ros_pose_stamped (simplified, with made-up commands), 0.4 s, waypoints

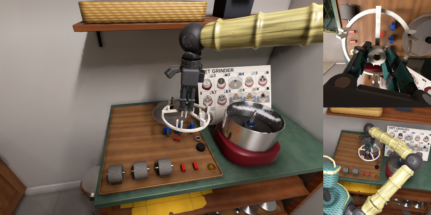R 662 -12 237, 0 0 -100, 100 2 0, 37. Base. Head 8 34. Camera 138 11 566, 82 11 -56, 14 -99 0
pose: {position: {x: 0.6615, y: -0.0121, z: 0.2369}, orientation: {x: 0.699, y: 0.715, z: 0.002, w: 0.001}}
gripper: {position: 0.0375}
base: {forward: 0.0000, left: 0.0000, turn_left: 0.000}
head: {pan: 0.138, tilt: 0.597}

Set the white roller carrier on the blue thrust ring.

pose: {position: {x: 0.6830, y: -0.1517, z: 0.2784}, orientation: {x: 0.700, y: 0.714, z: -0.001, w: 0.003}}
gripper: {position: 0.0278}
base: {forward: -0.0001, left: 0.0000, turn_left: 0.000}
head: {pan: 0.136, tilt: 0.597}
